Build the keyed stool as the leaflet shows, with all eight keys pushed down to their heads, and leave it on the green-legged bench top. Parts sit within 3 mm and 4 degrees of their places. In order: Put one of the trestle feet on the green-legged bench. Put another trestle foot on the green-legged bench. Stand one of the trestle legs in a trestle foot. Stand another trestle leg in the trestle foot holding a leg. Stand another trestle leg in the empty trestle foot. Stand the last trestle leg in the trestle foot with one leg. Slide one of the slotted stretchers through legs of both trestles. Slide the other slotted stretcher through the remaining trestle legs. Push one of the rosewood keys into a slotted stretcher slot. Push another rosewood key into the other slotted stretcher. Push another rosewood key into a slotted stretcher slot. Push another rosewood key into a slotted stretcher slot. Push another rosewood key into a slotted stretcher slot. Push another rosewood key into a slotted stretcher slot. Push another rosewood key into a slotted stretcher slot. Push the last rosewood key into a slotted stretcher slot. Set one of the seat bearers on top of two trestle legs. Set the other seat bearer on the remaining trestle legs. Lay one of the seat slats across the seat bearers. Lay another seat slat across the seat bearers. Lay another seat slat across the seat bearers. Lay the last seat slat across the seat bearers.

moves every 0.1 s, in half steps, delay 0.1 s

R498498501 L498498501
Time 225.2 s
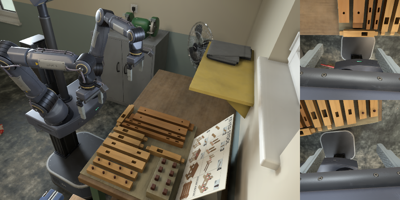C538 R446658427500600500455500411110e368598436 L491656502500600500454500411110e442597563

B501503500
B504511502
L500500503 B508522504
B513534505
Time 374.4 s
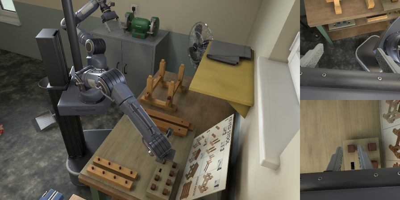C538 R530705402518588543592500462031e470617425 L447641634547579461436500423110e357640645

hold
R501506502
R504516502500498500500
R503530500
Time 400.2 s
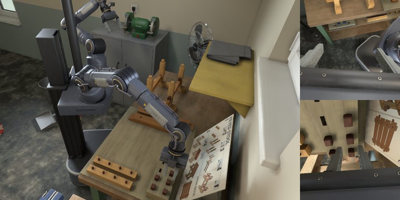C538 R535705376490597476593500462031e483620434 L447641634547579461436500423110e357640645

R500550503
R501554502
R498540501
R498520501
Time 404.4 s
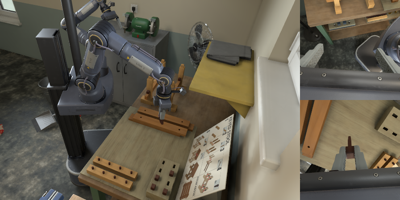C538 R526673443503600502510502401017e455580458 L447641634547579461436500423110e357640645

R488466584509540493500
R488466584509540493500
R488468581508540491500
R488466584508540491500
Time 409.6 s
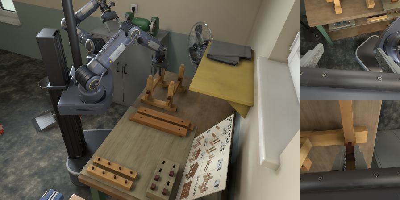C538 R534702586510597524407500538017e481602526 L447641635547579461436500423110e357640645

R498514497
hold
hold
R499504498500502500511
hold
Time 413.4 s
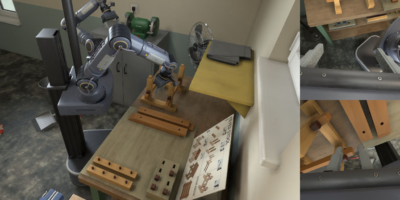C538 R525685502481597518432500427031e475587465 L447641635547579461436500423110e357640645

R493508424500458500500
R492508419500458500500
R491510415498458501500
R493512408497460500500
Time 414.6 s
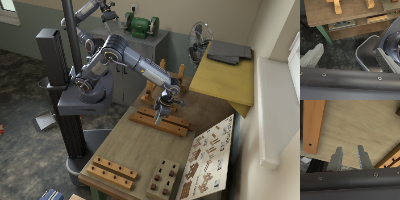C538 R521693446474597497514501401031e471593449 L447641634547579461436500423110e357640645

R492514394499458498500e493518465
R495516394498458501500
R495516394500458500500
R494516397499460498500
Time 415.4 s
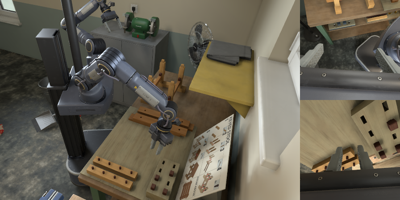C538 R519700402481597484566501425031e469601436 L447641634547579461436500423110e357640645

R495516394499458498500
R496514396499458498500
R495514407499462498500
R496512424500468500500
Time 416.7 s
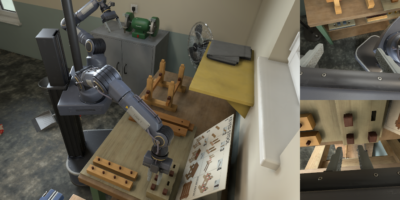C538 R517705370490597477592500462031e466613424 L447641634547579461436500423110e357640645

hold
hold
R500508500498500501500
R503518500
R503532500
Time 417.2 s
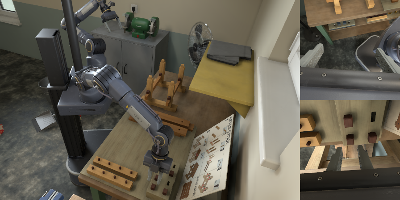C538 R517705370490597476592500462031e466613424 L447641634547579461436500423110e357640645

R500538500
R499542498
R497538500
R500524500
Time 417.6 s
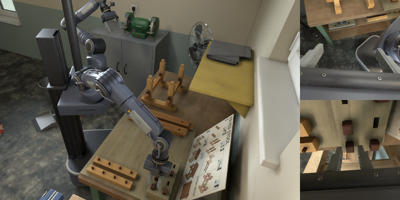C538 R518713370490597476592500462031e469617423 L447641634547579461436500423110e357640645

hold
R500498500
R498496501500500500469
hold
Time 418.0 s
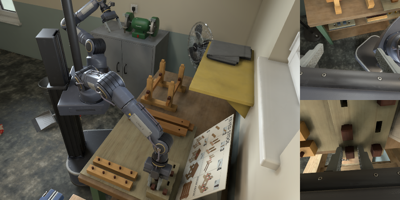C538 R518716370490596476592500462031e469619423 L447641634547579461436500423110e357640645

hold
hold
hold
hold
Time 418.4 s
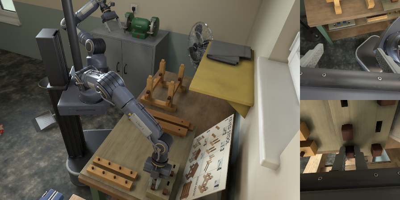C538 R518716370490597476592500462017e469619423 L447641634547579461436500423110e357640645

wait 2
R500470500e489488499
R500438500
R501408507
R502400522
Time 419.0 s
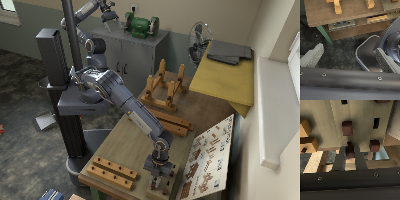C538 R518711370490597476592500462017e467616423 L447641634547579461436500423110e357640645

R508424558
R514454591
R517472612
R517474614
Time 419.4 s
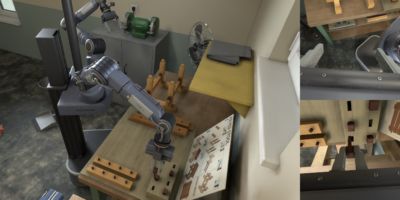C538 R520695380490596476592500462017e465605429 L447641634547579461436500423110e357640645

R516476613
R517476614
R518476616
R519476613
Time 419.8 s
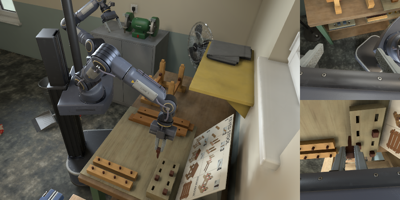C538 R524690407490596475592500462017e464594440 L447641634547579461436500423110e357640645

R517476612
R517476614e506486526
R517476614
R516478610
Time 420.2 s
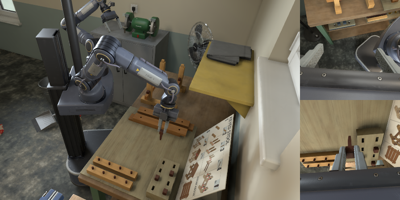C538 R528686427490596476592500462017e465591445 L447641634547579461436500423110e357640645

R518476616
R517476614
R517478612
R516478610
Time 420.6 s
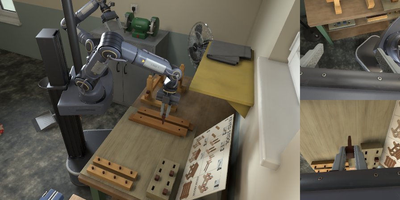C538 R531681450490596476592500462017e469590451 L447641634547579461436500423110e357640645

R512478614
R509480611
R509480613
R507480615
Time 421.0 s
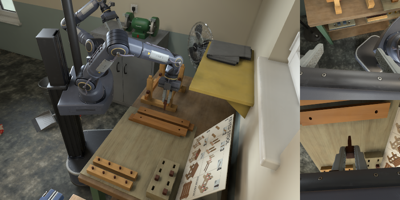C538 R534677473490596476592500462017e474590459 L447641634547579461436500423110e357640645

R504480614e534512542
R504482614
R503482610
R504482614
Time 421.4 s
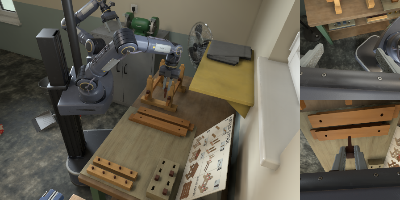C538 R536673497490596476592500462017e481592468 L447641635547579461436500423110e357640645

R507486615
R512494611
R527514604
R542536592
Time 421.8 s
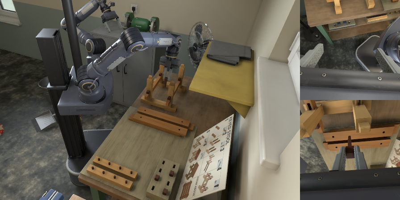C538 R538670524489596476592500462017e491598487 L447641635547579461436500423110e357640645

R558560569
R562572545
R558570525
R545554515
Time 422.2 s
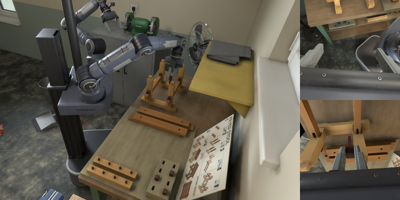C538 R548681536489596475592501462017e498609498 L447641635547579461436500423110e357640645

R527530504
R510512500
hold
hold
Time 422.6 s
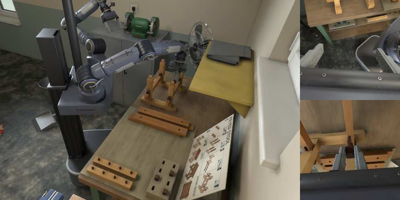C538 R555688539490596476592500462017e502617503 L447641635547579461436500423110e357640645

hold
hold
R498498494
R497498493
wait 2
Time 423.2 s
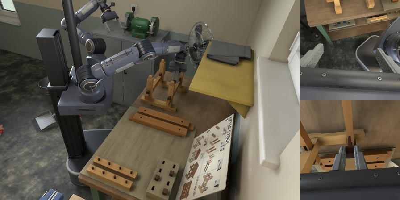C538 R555688538490596476592500462017e502617503 L447641635547579461436500423110e357640645

hold
R491502479
R484506461
R481508454
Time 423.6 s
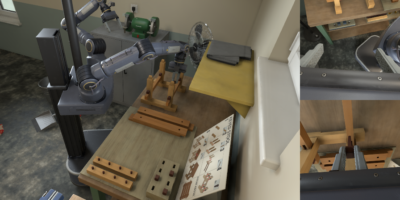C538 R553689535490596476592500462017e501615499 L447641635547579461436500423110e357640645

R483512460
R489520473e502498473
R496526488
R498528497
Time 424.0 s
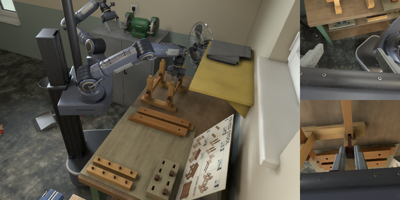C538 R551692529490596476592500462017e501613494 L447641635547579461436500423110e357640645

R498528497
R496530495
R496530495
R498528497
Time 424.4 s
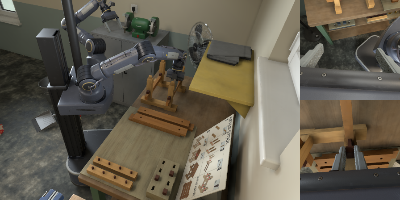C538 R551699529489596476592500462017e502615494 L447641635547579461436500423110e357640645

R498526497
R499524498
R499522498
R499514498
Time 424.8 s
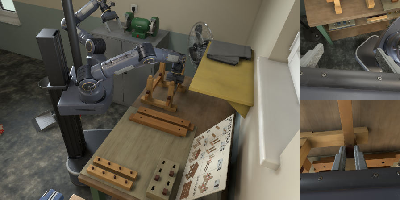C538 R551704529489596476592501462017e503617494 L447641635547579461436500423110e357640645

hold
hold
hold
R498506497500500500511
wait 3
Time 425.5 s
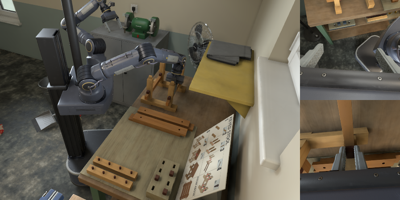C538 R551705529490596475592500462017e504618494 L447641635547579461436500423110e357640645

hold
hold
R501488504
R504472515
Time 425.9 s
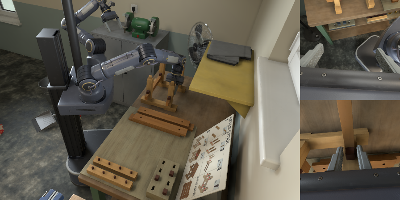C538 R551705529489596475592500462028e504618495 L447641635547579461436500423110e357640645

R506462521
R508462519
R506472513
R501486507
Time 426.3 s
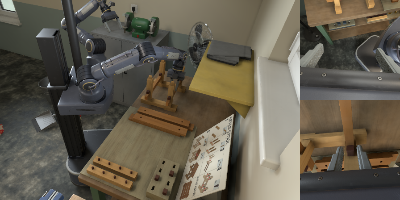C538 R553699533490596475592500462028e503618497 L447641635547579461436500423110e357640645

hold
hold
hold
R478474505498510497503
R456448512496522495500
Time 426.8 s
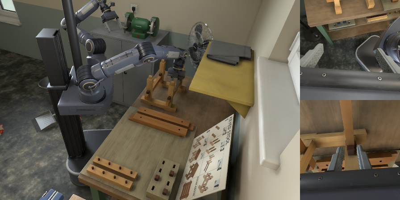C538 R553698533490596475592500462028e503618498 L447641635547579461436500423110e357640645

R438424516493532495500
R433422510492538493500
R440426492493540491500e462440482
R449442469493540488500e463444466
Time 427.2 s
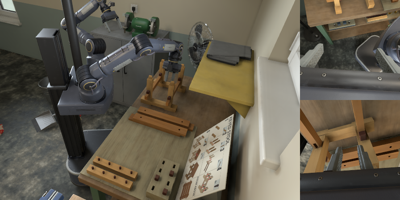C538 R540683536488596473581493441031e494603496 L447641635547579461436500423110e357640645

R463464440492538486500
R472478417492538483500
R484494400492536481500
R491500389494534479500
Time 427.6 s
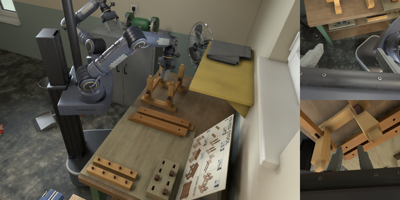C538 R534677526491595471563483425031e488595489 L447641635547579461436500423110e357640645

R492504381493534478500
R492504378493534478500
R492506381493536478500
R492504381493536478500
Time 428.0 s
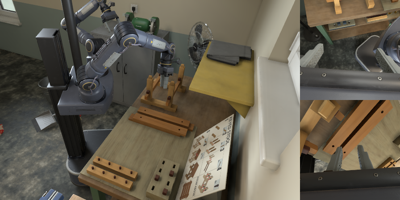C538 R532678503498595468540471413031e479588478 L447641635547579461436500423110e357640645

R492504381491534476500
R493504380490534478500
R493504383491534479500e467490465
R493506385493534478500e470492465
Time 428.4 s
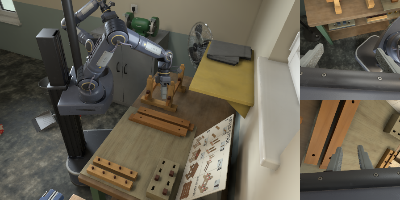C538 R531679476505592461508461408031e468583468 L447641635547579461436500423110e357640645

R493506388493534478500
R493508393494534479500
R496510398495536481500
R496514408495538484500
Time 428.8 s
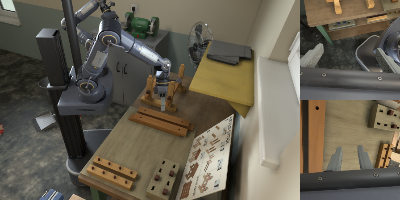C538 R530680456508589456483458411031e465582464 L447641634547579461436500423110e357640645

R498516414496538485500
R499518419498538484500
R499518422498540484500
R500520426499538486500
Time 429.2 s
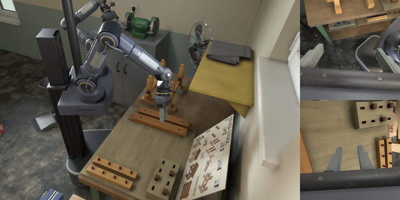C538 R530684438505587452455459421031e466583461 L447641634547579461436500423110e357640645

R500520426499540486500
R500520426499538486500
R500520426498538484500
R500520426498538484500
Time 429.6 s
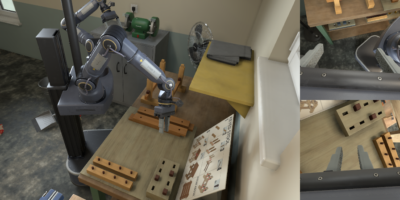C538 R530688421500587450429465439031e471588458 L447641634547579461436500423110e357640645

R500520426499540486500
R498520424499540486500
R498520427499538486500
R498520427499538486500
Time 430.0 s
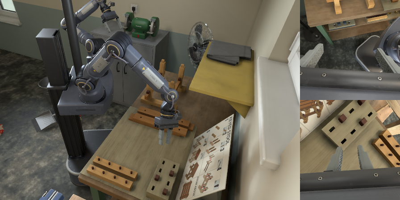C538 R530693406494586450411473463031e476593454 L447641634547579461436500423110e357640645

R499520429499538486500
R498520427498538484500e519538469
R498520427496538485500e519542467
R500520426499540486500
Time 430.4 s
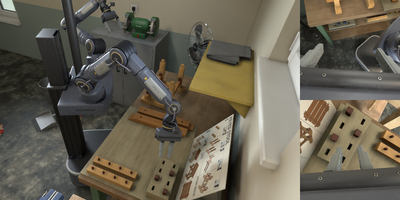C538 R530697391490586451402482490031e481601448 L447641634547579461436500423110e357640645

R501520430499538486500
R499520429498538484500
R499520429498538484500
R499520429499538486500
